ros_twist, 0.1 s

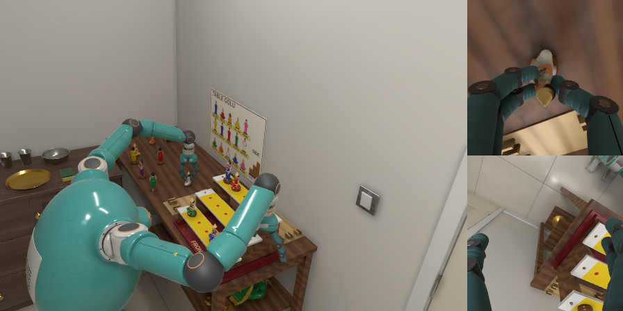R 402 -418 1139, 1 0 -100, -53 85 -1, 126, tips 0 -75 145, 12 75 146, -12 74 146. L 568 446 904, 1 0 -100, 87 -49 1, 11, tips 0 13 146, 12 -15 147, -12 -15 147. Base. Camera -166 -1099 1907, 49 75 -45, 85 -52 5

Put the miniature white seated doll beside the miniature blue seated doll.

right_twist: {linear: {x: 0.000, y: 0.000, z: 0.000}, angular: {x: 0.00, y: 0.00, z: 0.00}}
right_gripper: {position: 0.126}
right_thumb: {thumb_x: 0.000, thumb_y: 0.000, thumb_z: 0.000}
right_index: {index_x: 0.000, index_y: 0.000, index_z: 0.000}
right_middle: {middle_x: 0.000, middle_y: 0.000, middle_z: 0.000}
left_twist: {linear: {x: 0.000, y: 0.001, z: 0.019}, angular: {x: 0.00, y: 0.00, z: 0.00}}
left_gripper: {position: 0.000}
left_thumb: {thumb_x: 0.000, thumb_y: 0.000, thumb_z: 0.000}
left_index: {index_x: 0.000, index_y: 0.000, index_z: 0.000}
left_middle: {middle_x: 0.000, middle_y: 0.000, middle_z: 0.000}
cmd_vel: {linear: {x: 0.000, y: 0.000}, angular: {z: 0.00}}
